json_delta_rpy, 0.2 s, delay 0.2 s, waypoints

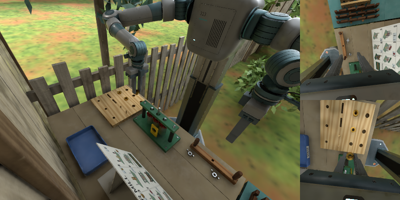R 462 -170 157, 0 0 -100, -100 0 0, 30. L 449 370 294, 0 0 -100, 100 0 0, 58. Base. Camera 896 358 683, -55 -52 -66, -73 67 9

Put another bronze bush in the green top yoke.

{"right": {"position": {"x": 6.0, "y": 108.8, "z": 29.5}, "rotation": {"roll": 0.2, "pitch": 0.0, "yaw": 0.1}, "grip": 0.00}, "left": {"position": {"x": 0.5, "y": 0.7, "z": -0.2}, "rotation": {"roll": 0.3, "pitch": -0.2, "yaw": 0.1}}, "base": {"forward": 0.7, "left": 0.1, "turn_left": 0.0}}
